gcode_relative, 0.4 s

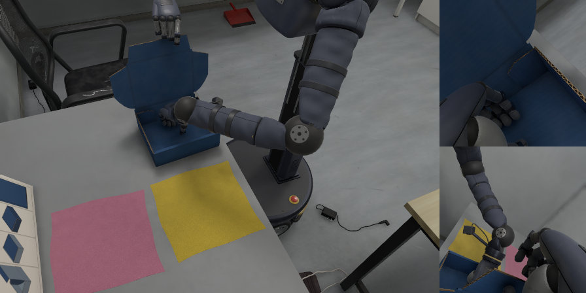R 408 -17 1071, 5 38 -92, 13 92 38, 21, tips 17 22 106, 17 73 108, 6 44 74, -10 40 66, -21 39 60. L 432 66 819, 0 -6 -100, -9 99 -6, 28, tips 15 -26 124, 21 -68 125, 4 -68 125, -13 -69 121, -28 -70 109. Base. Camera 621 798 1633, -27 -58 -77, -93 36 6

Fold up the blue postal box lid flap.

T1 G91 G1 X-4.3 Y52.7 Z-0.7 A-5.2 B0.9 C-0.4 S21.4
T1 M100 (thumb) 0.7 -0.9 1.3
T2 G91 G1 X0.0 Y0.0 Z0.0 A0.0 B0.0 C0.0 S28.1
